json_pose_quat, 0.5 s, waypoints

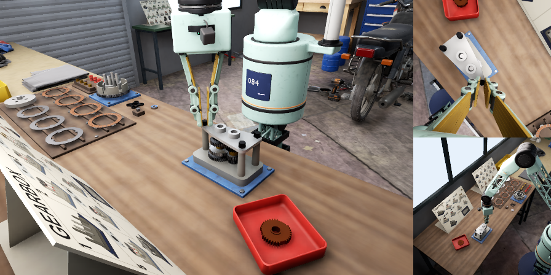R 643 192 945, 0 0 -100, 73 -69 0, 12. Base. Camera 1080 636 1245, -61 -61 -50, -69 72 -3
{"arm": {"position": [0.643, 0.192, 0.945], "rotation": [0.001, 0.918, 0.396, 0.002], "gripper": 0.012}, "base": [0.000, 0.000, 0.000]}

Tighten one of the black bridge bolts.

{"arm": {"position": [0.642, 0.191, 0.945], "rotation": [-0.001, 1.000, 0.001, -0.001], "gripper": 0.000}}
